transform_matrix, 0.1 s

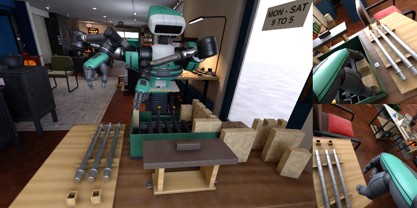R 459 -332 283, 0 -1 -100, 70 -71 1, 20, tips 15 23 124, 15 71 126, 7 43 74, -10 40 66, -22 39 59. L 349 -175 154, 1 -22 -98, -100 -1 -1, 77, tips 15 -2 126, 23 -94 126, 6 -94 126, -10 -43 56, -22 -42 51. Base. Camera 1072 -157 455, -92 12 -38, 11 99 4
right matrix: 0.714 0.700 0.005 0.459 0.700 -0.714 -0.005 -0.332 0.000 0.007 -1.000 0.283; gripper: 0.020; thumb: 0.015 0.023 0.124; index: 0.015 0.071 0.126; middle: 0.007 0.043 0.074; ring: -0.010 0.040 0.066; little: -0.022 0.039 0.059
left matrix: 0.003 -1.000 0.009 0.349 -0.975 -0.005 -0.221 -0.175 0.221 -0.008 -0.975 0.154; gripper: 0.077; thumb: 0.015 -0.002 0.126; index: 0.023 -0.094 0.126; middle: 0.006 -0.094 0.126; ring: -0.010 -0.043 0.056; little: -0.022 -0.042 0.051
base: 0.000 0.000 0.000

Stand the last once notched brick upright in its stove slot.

right matrix: 0.714 0.700 0.007 0.459 0.700 -0.714 -0.005 -0.332 0.002 0.008 -1.000 0.284; index: 0.015 0.072 0.125; middle: 0.007 0.044 0.074; ring: -0.010 0.040 0.065
left matrix: 0.002 -1.000 0.010 0.348 -0.976 -0.004 -0.219 -0.175 0.219 -0.009 -0.976 0.153; gripper: 0.078; index: 0.023 -0.095 0.126; middle: 0.006 -0.095 0.126; little: -0.022 -0.042 0.050
base: 0.000 0.000 -0.001
